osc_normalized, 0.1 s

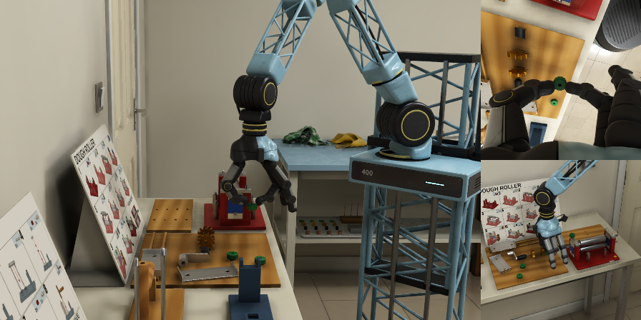R 622 -151 976, 0 0 -100, -79 62 0, 17, tips 0 -23 158, 30 95 176, 0 18 161, -30 94 176. Base. Camera 1805 712 1404, -78 -59 -21, -61 79 2

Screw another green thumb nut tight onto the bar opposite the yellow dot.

[-0.064, -0.068, 0.029, 0.000, 0.002, 0.107, 0.96, 0.000, 0.000, 0.000, 0.000, 0.000, 0.000, 0.000, 0.000, 0.000, 0.000, 0.000, 0.000, 0.000, 0.000, 0.000]
